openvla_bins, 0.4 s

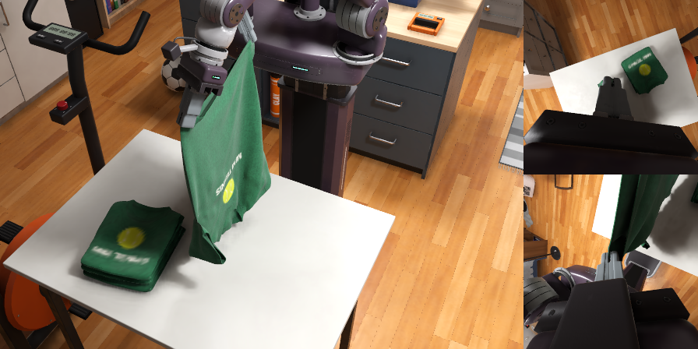R -27 -316 1317, 39 86 33, -91 32 25, 2. L -145 -105 1099, -34 87 36, -55 -49 67, 3. Base. Camera 1984, -1 -72 -69

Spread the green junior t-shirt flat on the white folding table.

119 127 129 128 128 128 0 122 129 128 126 127 130 4 128 128 128
